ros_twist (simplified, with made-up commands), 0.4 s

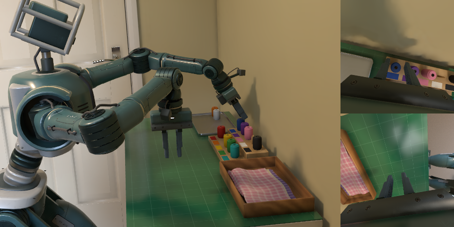R 380 -260 133, 0 0 -100, -100 1 0, 24. L 688 186 101, 50 0 -87, 1 -100 0, 39. Base. Camera 262 -1543 582, 9 96 -25, 99 -11 -6

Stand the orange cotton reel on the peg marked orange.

right_twist: {linear: {x: 0.000, y: 0.000, z: 0.000}, angular: {x: 0.00, y: 0.00, z: 0.00}}
right_gripper: {position: 0.024}
left_twist: {linear: {x: 0.000, y: 0.000, z: 0.031}, angular: {x: 0.00, y: 0.00, z: 0.00}}
left_gripper: {position: 0.039}
cmd_vel: {linear: {x: 0.000, y: 0.000}, angular: {z: 0.000}}
